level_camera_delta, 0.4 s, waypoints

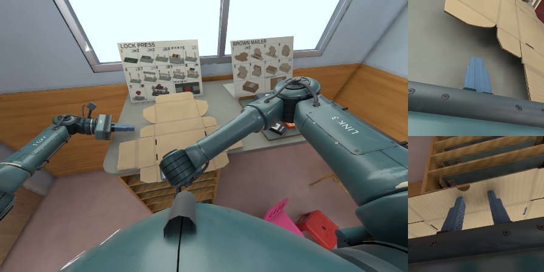R -75 428 254, -11 86 50, -98 1 -22, 40. L -320 406 442, 87 37 33, 35 0 -93, 0. Base. Head -7 46. Camera 434, 0 72 70, 100 0 0

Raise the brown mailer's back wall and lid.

R499503500500500500500 L502502503501499499500 B500500500
